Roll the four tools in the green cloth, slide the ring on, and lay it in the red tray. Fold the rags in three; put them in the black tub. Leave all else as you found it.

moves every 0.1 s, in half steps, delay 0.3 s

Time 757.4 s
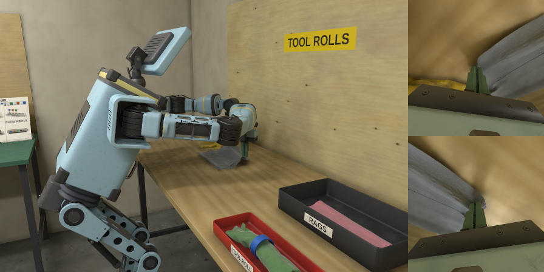C514 R543623619500600500589500454002e519574546 L531622673499600499450499414002e459571697

R494484499518470504500 L486480497483524492500
R492484498518468504500 L482480496483526492500
R491486496516468501500 L480482496488526491500
R488490498513470499500 L478486496489526492500
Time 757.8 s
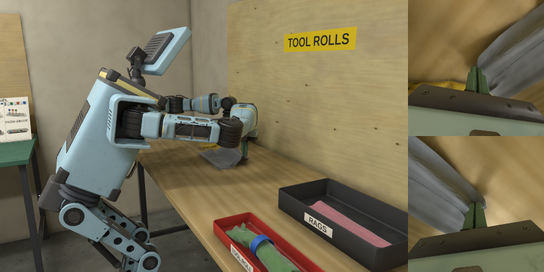C514 R542620620496599512596507474002e520575541 L529619672503599488436493423002e455572702

R489490496511472496500e501496476 L478490497491524492500
R487492495511472496500 L477494495493524492500e479498524
R485492493511470496500 L477494493496524491500e477498524
R481494492509470496500 L475492493496524491500
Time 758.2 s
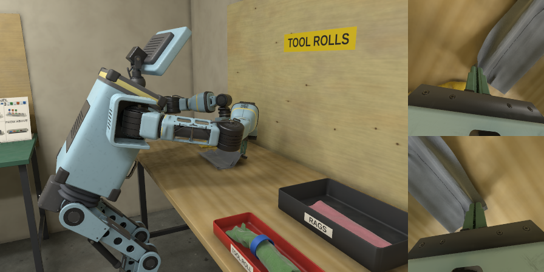C514 R540618619494598520600507494002e520576535 L525616671506598480424492435002e450574708

R479494492508470493500 L471494492496526491500
R477496491508470493500 L473496492498526491500
R477496491505472495500 L473498490498526491500
R477498491503472496500 L473498490499526494500
